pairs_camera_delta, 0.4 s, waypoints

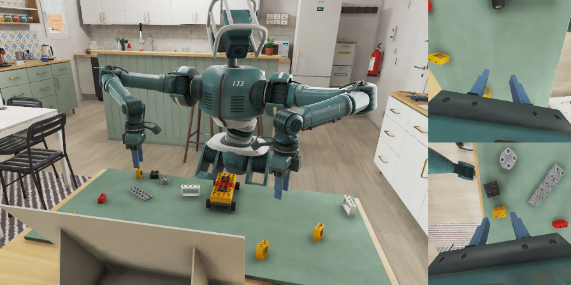R -286 72 1085, -1 93 36, 1 36 -93, 46. L 197 140 840, 0 93 36, 53 -31 79, 46. Base. Camera 546, 1 -93 -36

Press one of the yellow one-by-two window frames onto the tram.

R: position x=+0 y=+0 z=+0 | L: position x=+83 y=+19 z=-37 rotation rx=+0.3 ry=+7.9 rz=+3.2 | base forward=+0 left=+0 turn_left=+0.0
